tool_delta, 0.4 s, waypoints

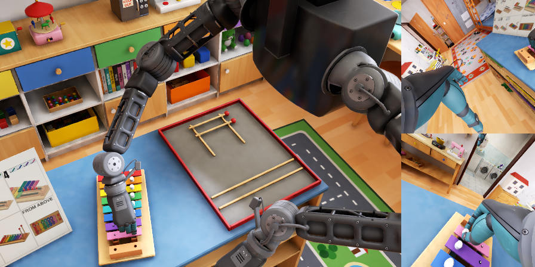R -200 1109 694, 9 100 -2, 30 -4 -95, 2, tips 15 34 124, 16 57 125, 7 45 62, -10 43 55. L 75 932 443, 0 100 0, 86 0 50, 96, tips 15 12 123, 21 -106 124, 4 -106 125, -13 -107 122. Camera 1171, 1 71 71, 100 -1 0

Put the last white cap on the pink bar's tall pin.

R500500500500500500501t500498500i500502500m500499501r500500500 L500500500
